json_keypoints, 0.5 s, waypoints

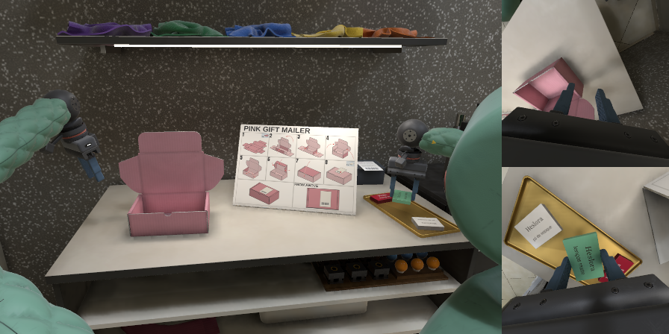R 668 -563 67, 0 1 -100, 79 61 0, 54. L 969 347 182, 9 -25 -96, 91 42 -2, 40. Base. Camera -30 325 505, 86 -41 -32, -43 -90 0
{"right": {"points": [667.6, -564.1, 187.4, 638.6, -585.9, 67.3, 696.9, -540.8, 67.6]}, "left": {"points": [957.5, 377.3, 297.6, 995.8, 359.9, 181.3, 941.3, 334.4, 182.7]}, "base": [0.0, 0.0, 0.000]}

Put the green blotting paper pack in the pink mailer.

{"right": {"points": [693.2, -366.0, 225.1, 668.4, -390.3, 104.9, 717.7, -339.5, 105.3]}, "left": {"points": [958.0, 377.4, 297.1, 996.3, 359.9, 180.8, 941.9, 334.4, 182.2]}}
